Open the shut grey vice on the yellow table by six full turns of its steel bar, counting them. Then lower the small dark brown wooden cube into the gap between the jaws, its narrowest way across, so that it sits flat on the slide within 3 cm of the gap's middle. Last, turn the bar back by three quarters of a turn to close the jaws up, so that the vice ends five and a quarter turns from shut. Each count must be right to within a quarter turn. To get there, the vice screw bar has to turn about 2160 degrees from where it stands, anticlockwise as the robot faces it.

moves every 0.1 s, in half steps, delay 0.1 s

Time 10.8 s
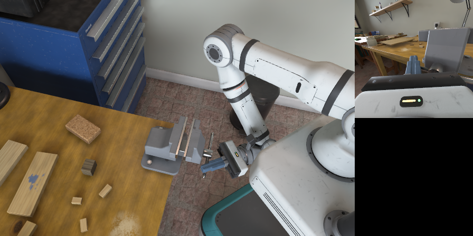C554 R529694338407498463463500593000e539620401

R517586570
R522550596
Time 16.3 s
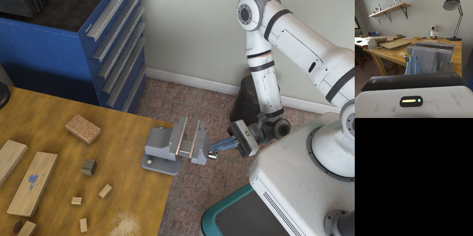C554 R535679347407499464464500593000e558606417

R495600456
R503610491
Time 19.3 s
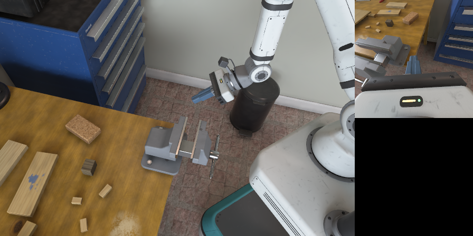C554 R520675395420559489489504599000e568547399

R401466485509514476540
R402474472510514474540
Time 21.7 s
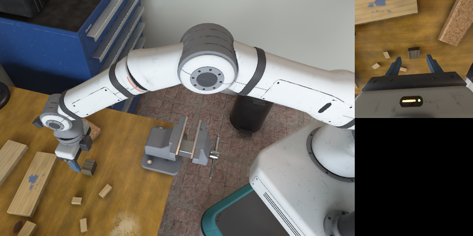C554 R438687343500600500520500598068e517578339

R507544498500498500500
R507554498
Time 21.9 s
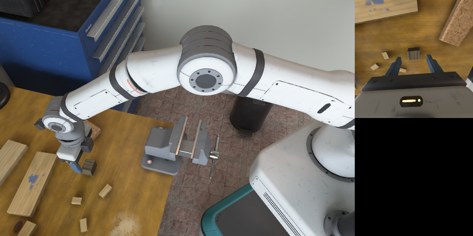C554 R438691343500600500520500598068e516579339

R504552500
R503544499
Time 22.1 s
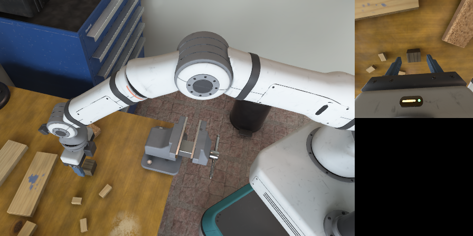C554 R439697343500600500519500598068e515582339

R502534501
R503528499
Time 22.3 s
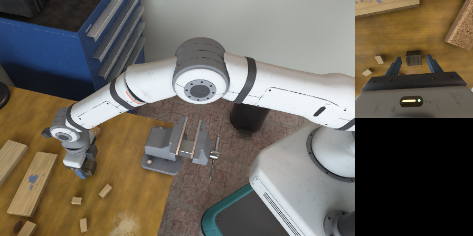C554 R439701343500600500519500598068e515586339

R500514500
hold
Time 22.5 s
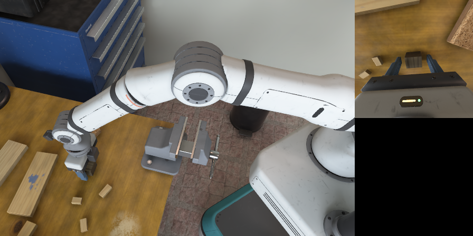C554 R439703343500600500519500598068e514588339

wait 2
R500500500500500500460
R500500500500500500460
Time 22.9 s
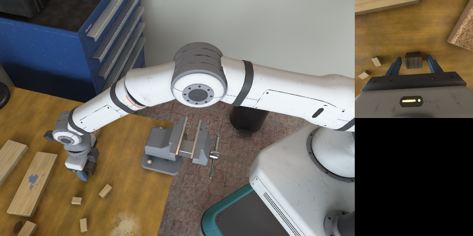C554 R439704343500600500519500598068e514588339

R500500500500500500460
R500498500500500500460
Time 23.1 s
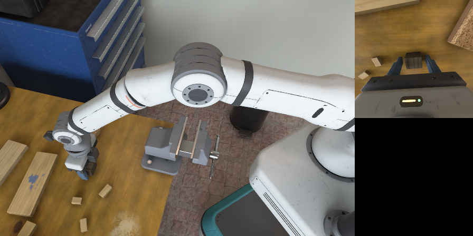C554 R439704343500600500519500598057e514588339

R500498500500500500460
R500500500500500500460
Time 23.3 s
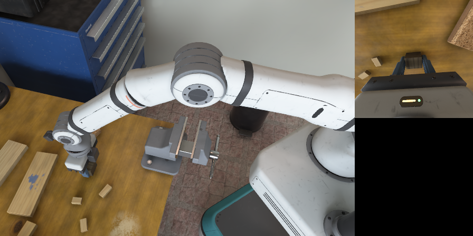C554 R439704343500600500519500598041e514588339

hold
hold
R500492500
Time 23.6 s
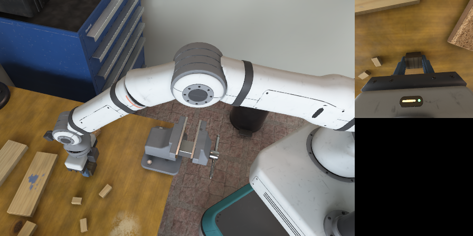C554 R439704343500600500519500598040e514588339

R500480500
R500454500
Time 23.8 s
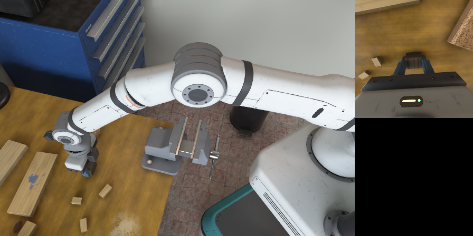C554 R439703343500600500519500598040e514588339

R503428499
R503402499
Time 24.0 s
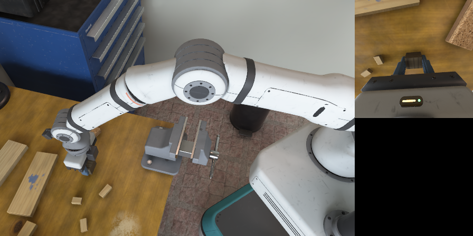C554 R439700343500600500519500598040e515585339

R504390500500502500500
R516390504
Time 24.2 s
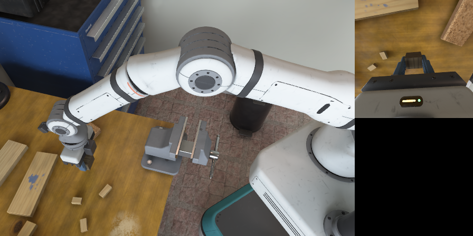C554 R439693343500600500519500598040e517578339

R540398508
R568416512501502498500
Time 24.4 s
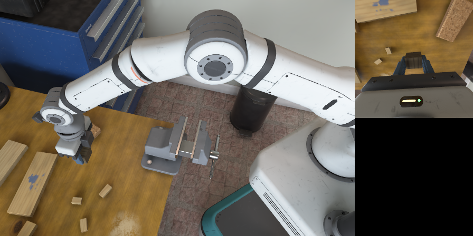C554 R440679343499600500520500598040e520569339

R592440517
R608468520
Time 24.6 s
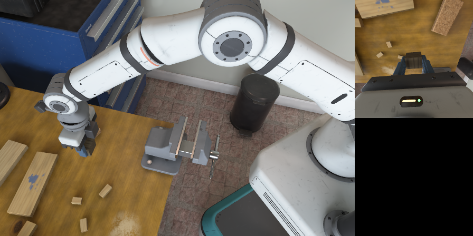C554 R447669344499600500520500598040e525559339

R614486521
R616498521500502500500
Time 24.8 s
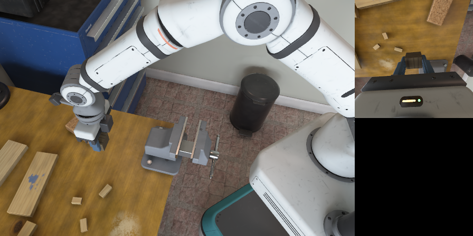C554 R457665346500600500521500598040e532549340

R616502521
R616502521501502498500
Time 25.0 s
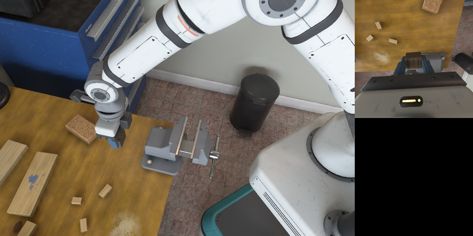C554 R469665348499600500521500598040e538542341

R616502521
R616502521501502498500
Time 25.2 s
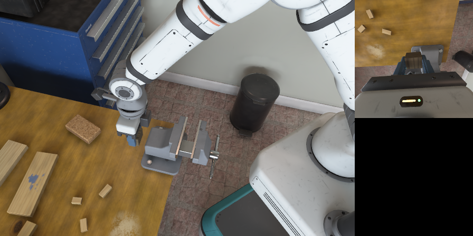C554 R481665350499600500522500598040e543536342

R616504521
R610502519
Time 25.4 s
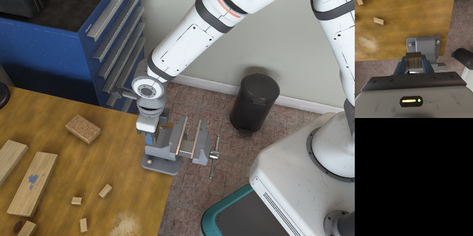C554 R493665353500600500522500598040e549531344

R602502518501502498500
R584502516
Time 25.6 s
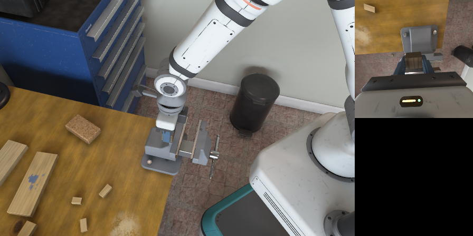C554 R505666355499600500522500597040e554527345

R558502511
R531500507
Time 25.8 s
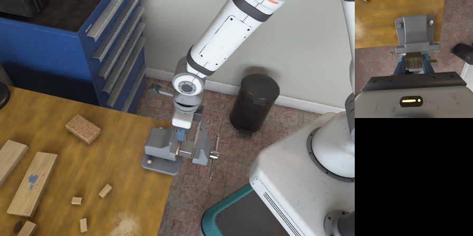C554 R512666356500600500523500597040e558525346

R512500502
hold
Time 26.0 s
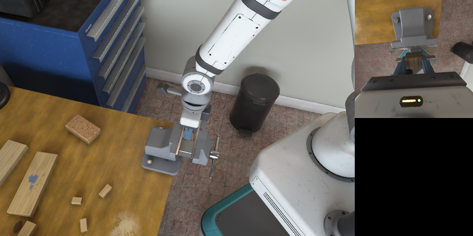C554 R518666357500600501523500597040e560524346

hold
R499510502
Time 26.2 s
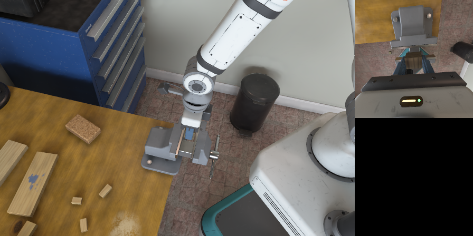C554 R518666357500600501523499597040e560524346

R499522504
R499536504497502501500
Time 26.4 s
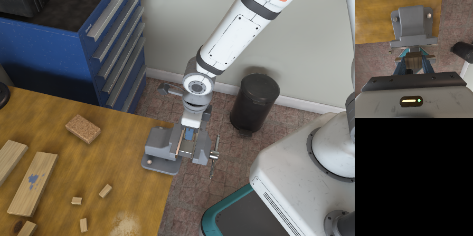C554 R518667357500600501523499597040e559524347

R499542502
R500550500
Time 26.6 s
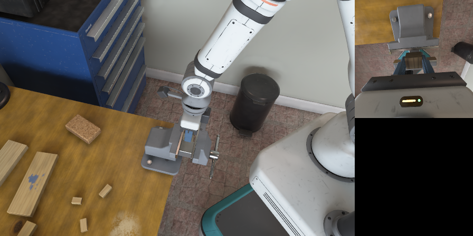C554 R518671358500600500524500597040e556526348

R500556500
R497556501
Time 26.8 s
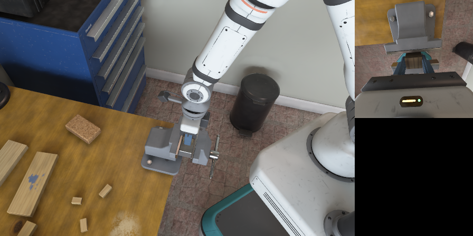C554 R518676358500600499524501597040e552529349

R499550502
R500536500
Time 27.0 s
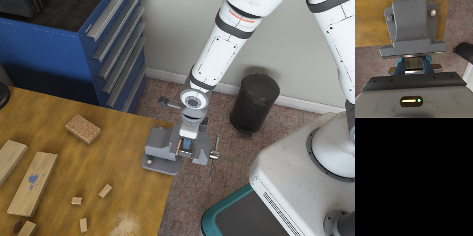C554 R518682358500600499524501597040e548534350

R501524498
R500514500
